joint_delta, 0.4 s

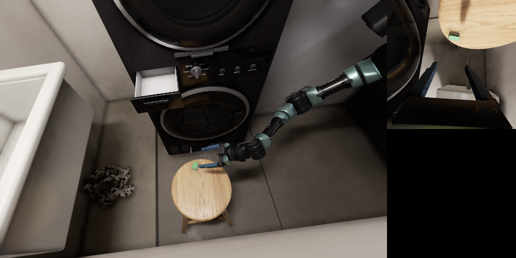R joints 11 47 -58 68 -9 -68 64, 721 114 575, 79 -22 -58, 27 96 0, 70. Torso joints 278. Camera 738 425 1338, 1 -52 -85, -99 11 -8

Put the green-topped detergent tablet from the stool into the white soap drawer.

R502505503514507486490500 T460
